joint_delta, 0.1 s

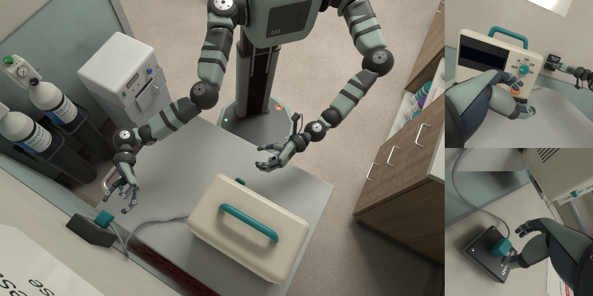R joints 79 20 -72 61 36 76 16, 594 -665 1120, 73 -68 4, 68 73 -1, 55, tips 13 6 104, 20 73 105, 5 74 105, -8 33 56. L joints 81 7 67 71 -19 -6 -21, 534 -212 1052, -30 -91 -29, -91 36 -19, 48, tips 12 -9 104, 20 -69 105, 5 -70 105, -9 -34 55. Torso joints 804. Camera 850 -389 1910, -40 7 -91, 24 97 -3

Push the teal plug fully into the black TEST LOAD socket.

R568446583663588615506500t500500500i500500500m500500500r500500500 L500500500499500500500501t500500500i500500500m500499500r500500500
